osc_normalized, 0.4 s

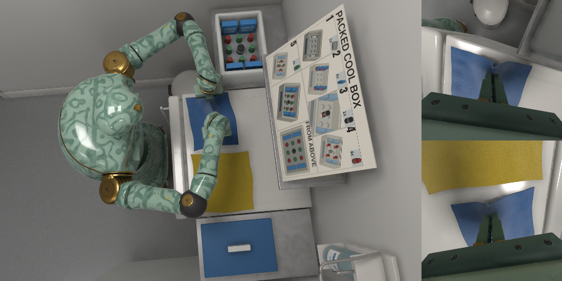R 507 -37 54, 1 -1 -100, -99 -11 -1, 4. L 482 139 53, 0 0 -100, 99 11 0, 4. Base. Camera 470 -306 1277, 1 21 -98, 100 -5 0

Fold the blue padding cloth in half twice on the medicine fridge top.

[0.114, -0.006, 0.280, 0.007, 0.004, -0.048, 0.95, 0.153, 0.000, 0.281, -0.003, 0.000, -0.041, 1.00, 0.000, 0.000, 0.000]
